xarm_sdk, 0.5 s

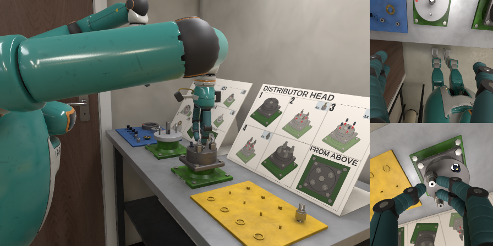R 523 -93 133, 0 1 -100, 31 95 1, 15, tips 0 -17 145, 12 15 147, -12 15 146. L 432 173 275, 0 0 -100, 0 -100 0, 126, tips 0 75 145, 12 -74 147, -12 -74 147. Base. Camera 109 -726 355, 48 85 -23, 87 -49 2
right.set_servo_cartesian([523.3, -92.9, 132.9, 179.6, -0.4, 162.2])
right.set_gripper_position(100)
right.move_thumb(0.0, -16.6, 145.1)
right.move_index(11.5, 15.5, 146.8)
right.move_middle(-11.5, 15.2, 146.4)
left.set_servo_cartesian([431.7, 172.6, 275.5, -179.8, -0.1, 0.1])
left.set_gripper_position(850)
left.move_thumb(0.0, 75.1, 145.4)
left.move_index(11.5, -74.1, 146.5)
left.move_middle(-11.5, -74.1, 146.5)
base.move(0.0, 0.0, 0.0)

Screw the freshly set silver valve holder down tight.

right.set_servo_cartesian([524.1, -87.0, 131.5, 179.4, 0.4, 219.4])
right.set_gripper_position(54)
right.move_thumb(0.0, -13.1, 145.1)
right.move_index(11.5, 10.5, 146.8)
right.move_middle(-11.5, 11.2, 146.4)
left.set_servo_cartesian([431.8, 172.7, 274.8, -179.8, 0.0, 0.1])
